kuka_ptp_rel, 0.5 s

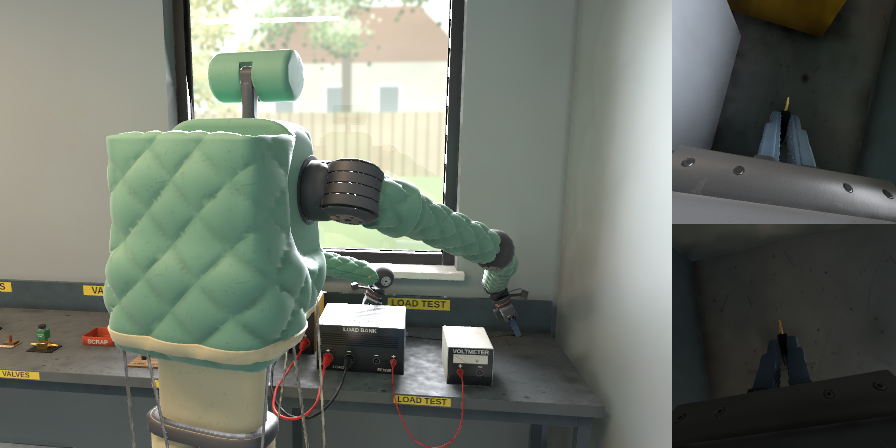R joints 66 35 -92 41 -121 63 -86, 983 -604 45, 12 -43 -89, -96 -27 1, 10. L joints 63 6 -90 59 -120 98 -19, 841 -26 54, -11 42 -90, 97 25 0, 10. Torso joints 897. Base. Camera -1013 -617 762, 93 34 -16, 35 -94 0

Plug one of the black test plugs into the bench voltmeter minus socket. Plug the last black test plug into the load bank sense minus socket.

R: PTP_REL {A1 3.21, A2 13.82, A3 0.44, A4 24.22, A5 0.16, A6 3.62, A7 -0.52}
R: GRIP(0.0)
L: PTP_REL {A1 5.38, A2 7.58, A3 4.32, A4 16.14, A5 2.22, A6 2.30, A7 -3.38}
L: GRIP(0.0)
